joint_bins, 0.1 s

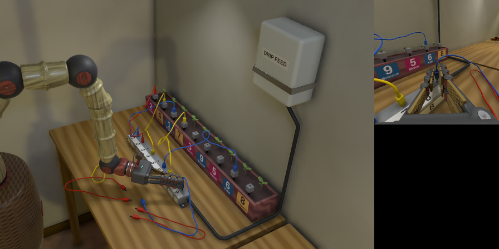R joints -5 41 41 95 -147 79 -2, 718 -85 80, 88 -46 -15, -46 -89 0, 11. Torso joints 261. Base. Camera 344 -1210 1141, 28 78 -56, 95 -31 3

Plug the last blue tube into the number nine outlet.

128 129 128 127 128 128 128 1 128 128 128 128
